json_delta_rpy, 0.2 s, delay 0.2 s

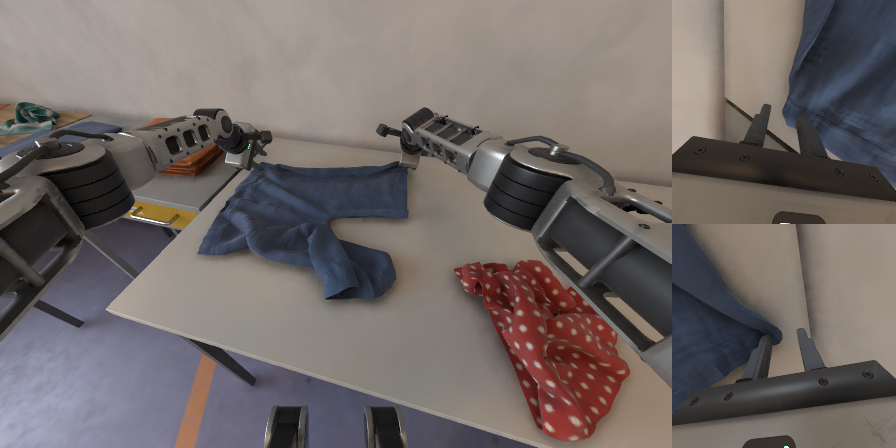R 759 -216 836, 65 -17 -74, 72 -18 67, 36. L 746 230 836, 61 -16 -77, -75 20 -63, 36. Base. Head 0 46. Camera 121 0 1205, 70 0 -72, 0 -100 0

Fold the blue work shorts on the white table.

{"right": {"position": {"x": 3.7, "y": -1.5, "z": 1.1}, "rotation": {"roll": -0.6, "pitch": -1.7, "yaw": 0.0}}, "left": {"position": {"x": 3.9, "y": -1.5, "z": 1.3}, "rotation": {"roll": -0.5, "pitch": -2.0, "yaw": -0.1}}}
